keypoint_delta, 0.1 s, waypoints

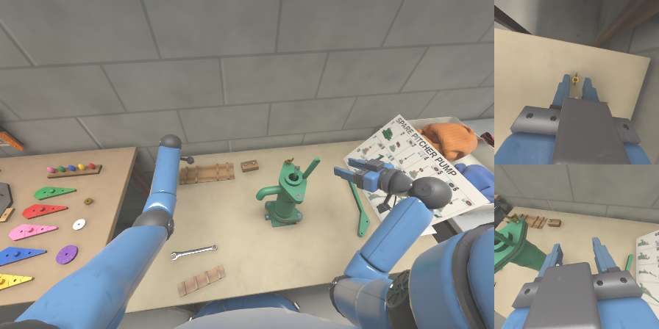R 322 515 408, -45 50 74, 85 0 52, 60. L -362 730 512, -37 93 -4, -11 0 99, 27. Base. Camera 786, 0 78 63, 100 0 0

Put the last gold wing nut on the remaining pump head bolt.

R500500500504499502496499497 L498506500500500500500500500 B500500501
